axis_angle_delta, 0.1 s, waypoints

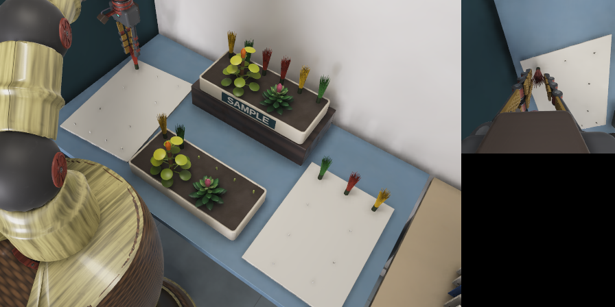R 667 471 101, 0 -1 -100, -13 -99 1, 27. Base. Camera -54 -436 1053, 48 32 -82, 58 -81 3

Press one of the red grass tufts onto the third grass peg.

position: 0.0 -0.1 0.8; rotation: -0.16 -0.52 -0.84 0.3; gripper: 0.0
base: 0.0 0.1 0.0
